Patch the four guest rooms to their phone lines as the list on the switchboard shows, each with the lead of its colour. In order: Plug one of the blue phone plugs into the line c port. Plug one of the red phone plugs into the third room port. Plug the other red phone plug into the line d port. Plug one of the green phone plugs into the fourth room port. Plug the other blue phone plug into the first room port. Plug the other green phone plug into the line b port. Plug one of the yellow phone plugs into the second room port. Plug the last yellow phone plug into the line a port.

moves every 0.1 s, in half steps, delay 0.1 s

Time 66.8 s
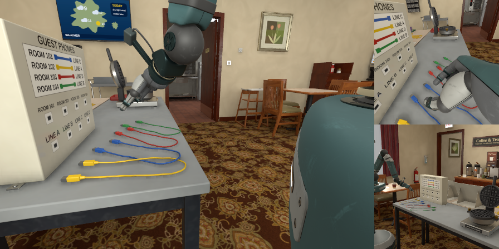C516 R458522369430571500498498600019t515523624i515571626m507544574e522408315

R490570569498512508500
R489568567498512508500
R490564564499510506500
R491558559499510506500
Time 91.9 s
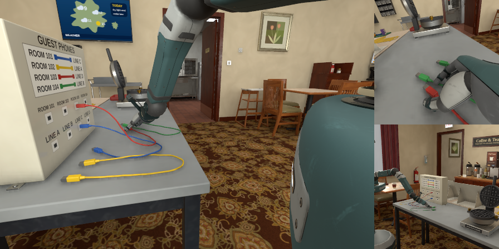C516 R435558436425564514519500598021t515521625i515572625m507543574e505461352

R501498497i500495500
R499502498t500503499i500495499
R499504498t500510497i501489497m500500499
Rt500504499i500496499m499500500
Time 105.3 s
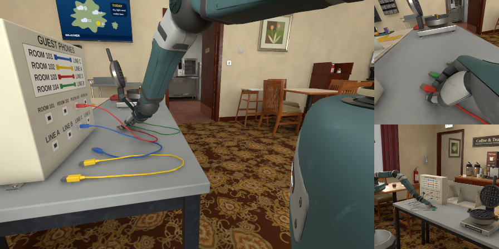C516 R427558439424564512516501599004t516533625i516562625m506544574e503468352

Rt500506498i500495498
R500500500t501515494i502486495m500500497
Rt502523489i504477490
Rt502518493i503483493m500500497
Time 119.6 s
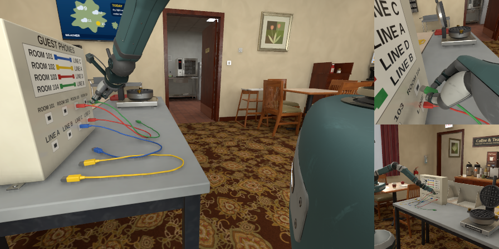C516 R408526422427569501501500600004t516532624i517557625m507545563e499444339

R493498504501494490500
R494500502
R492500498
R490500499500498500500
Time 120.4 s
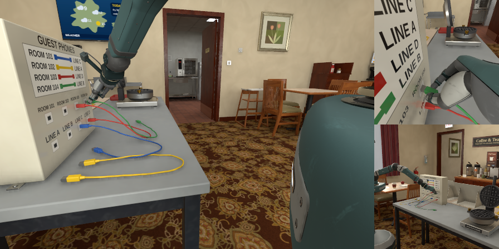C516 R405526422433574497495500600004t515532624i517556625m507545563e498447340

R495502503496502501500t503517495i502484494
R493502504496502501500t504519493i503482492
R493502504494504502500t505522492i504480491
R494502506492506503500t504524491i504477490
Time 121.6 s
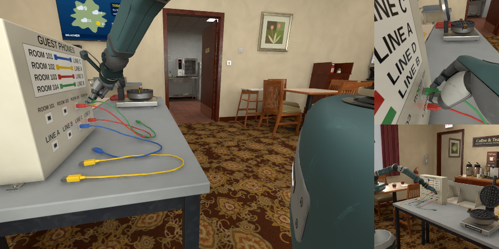C516 R404526424432573495500507600001t513534623i517556626m507545563e497450340

R480502494
R476502492500498500500
R473504491
R478504493501498502500
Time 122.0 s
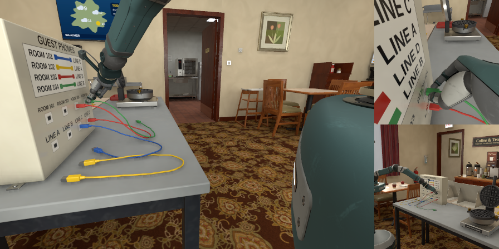C516 R402525423432573494499507600001t512535623i516557625m507545563e496451340

R480502492t508531485i508465479
R481502493500498500500
hold
hold
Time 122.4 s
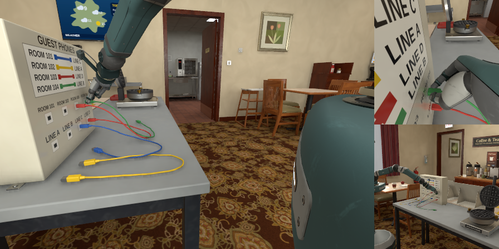C516 R401525423432573494498507600000t509537622i516557626m507545563e496451340

R493504497501500502500t510528487i507466480
R502504499t508520492i505474488
R503504501500500500500t502507498i501491497
Rt499499500i499501500
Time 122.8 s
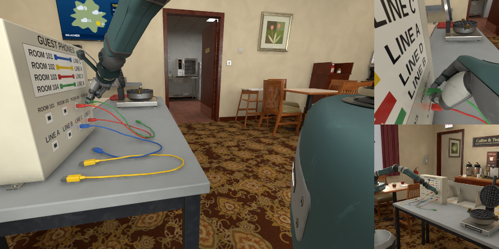C516 R401525423432573494499506600000t509536622i516557626m507545563e496451340

R498504497500500500500t499497500i499503500
R500504500t500496500i500504500
Rt503492501i499507499m500499505
Rt505495502i500507499m500499504
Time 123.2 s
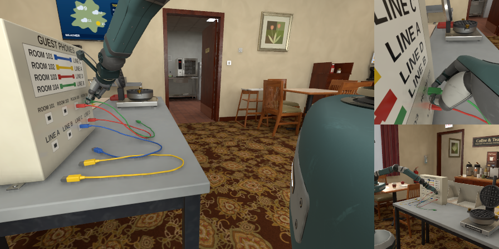C516 R401526423432573494499506600004t508533622i515561626m507545563e496451340

Rt505497502i500504500m499499507
Ri500501500
R499500498t502500500i500499500m500501504
R498500497m500500502
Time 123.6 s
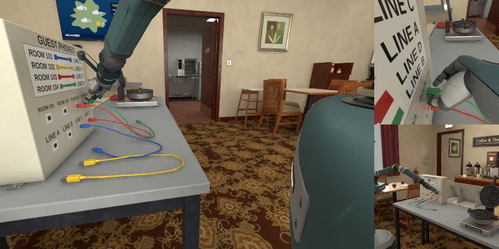C516 R401526423432573495499506600012t513528624i515567625m506544569e496451340

Rt501500500m500500502
Rt501499501m500500502
R503494501t502492501i500506500m500500502
R516466502500502500500t502490501m500500502
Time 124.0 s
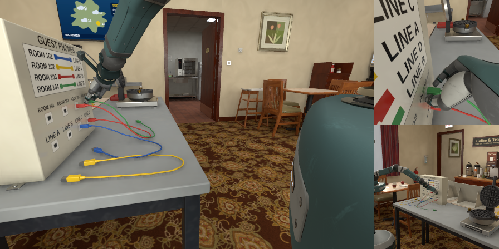C516 R401526423432573494499507600011t514529624i515566625m506544572e496451340

R533438500500504500500t502490500
R551432483499504503500t500496500
R560444463502504506500t499500500
R564474441503504508500t499502500
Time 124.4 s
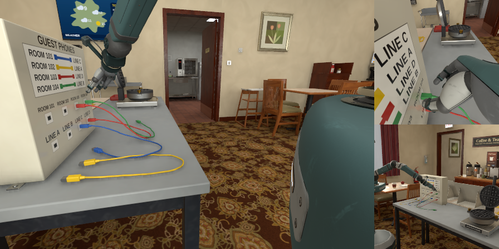C516 R409514421430572497502506600024t516519625i515572625m506544574e501439337

R569502423502504511500
R571518415503504512500
R568520415503502512500
R567522413503502512500
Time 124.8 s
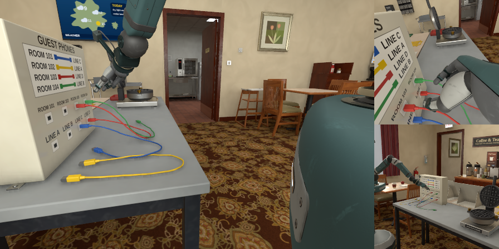C516 R425514405424565501504503600022t515521625i515572625m506544574e509423329

R567524413503502512500
R563538418502502511500
R559554426502500511500
R548576438503500508500
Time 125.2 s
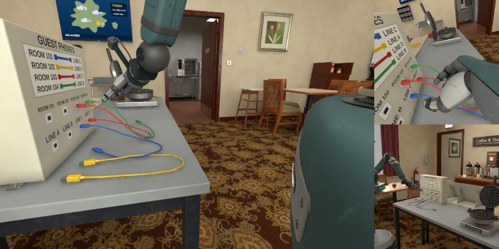C516 R439520387419558504506501600022t515521625i515572625m506544574e514416324

R536590453502500506500
R528596463501500504500
R524592467501500504500
R519574474501500504500
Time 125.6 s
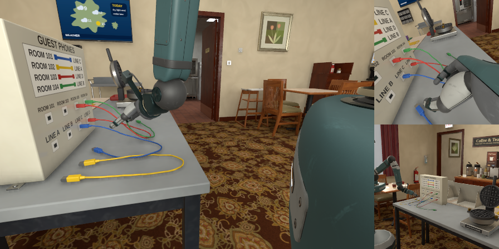C516 R447539378416555505506500600022t515521625i515572625m506544574e507425330

R514552481
R508528490
hold
hold
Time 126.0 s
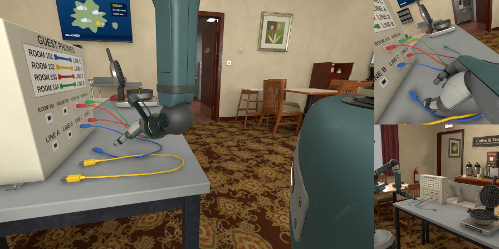C516 R449548374416553505506500600022t515521625i515572625m506544574e502436335

hold
R471502507500498500500i500501500
R444506513500494500500
R428508514500492500500
R428510514500492500500
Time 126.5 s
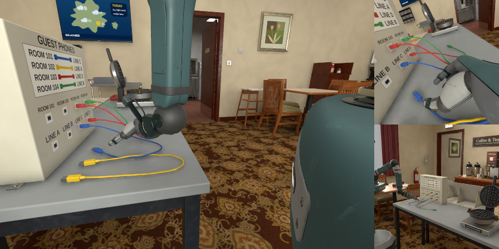C516 R443549376415553503504500600022t515521625i515573625m506544574e500437334

R443524511500494500500
R461536506500496500500
R478538503
R491530501
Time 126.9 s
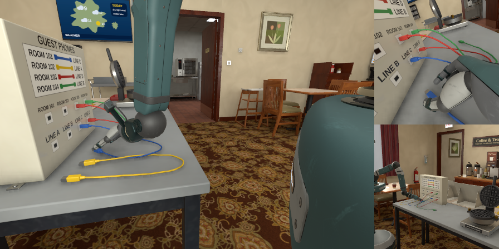C516 R431554378415553499499500600023t515521625i515573625m506544574e495444334

R498516501
hold
hold
R502500499500500500500t500506500i500496500
hold
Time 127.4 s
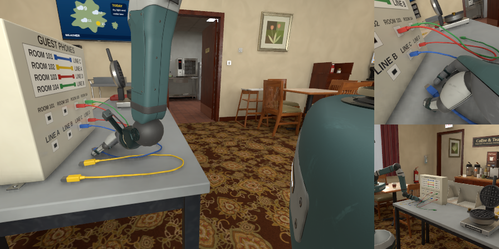C516 R429558378415553499499500600023t515521625i515573625m506544574e493448335

R500500500i500496500
Rt500505500i500495500
Rt500505500
Rt500505500i500495500
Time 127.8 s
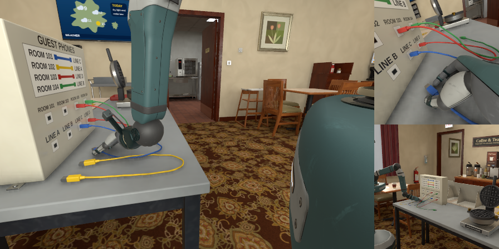C516 R429558378415553499499500600014t515527625i516569625m506544574e493448335

Rt500504500i500495500
Rt500505500i500495500
Rt500505500i500495500
Rt500501500i500498500
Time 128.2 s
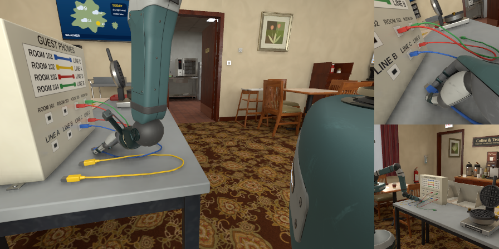C516 R429558378415553499499500600007t515532625i516564626m506544574e493448335

Rt500510497i501490497m500500499
Rt501519492i503481492m500500497
Rt502525489i504476489
Rt503523490m500500497
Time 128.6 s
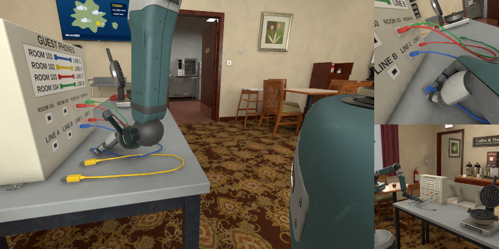C516 R429558378415553499499500600001t515535624i516560625m506544573e493448335

Rt504523491i502477490m500500497
R502484499i495477490m500500497
R506460498t505520492i495478490m500500497
R508438490
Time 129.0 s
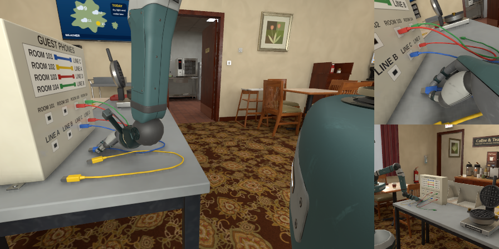C516 R429557378415553499499500600000t511538623i518560625m506544569e493447335

R506428477500498500500i500477489m500500497
R503428465500494500500
R501432454500492500500t509520492m500500497
R497432447500492500500
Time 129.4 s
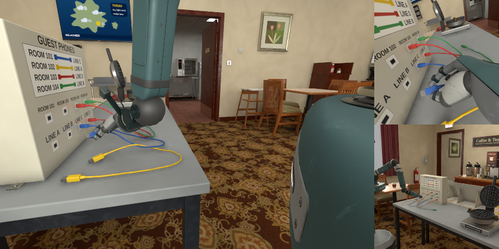C516 R431543373415553497497500600000t508540622i524557625m506544566e498433329

R495432446500490500500
R490442449500490500500i497478490m500501498
R477458453500490500500
R465476465500490500500
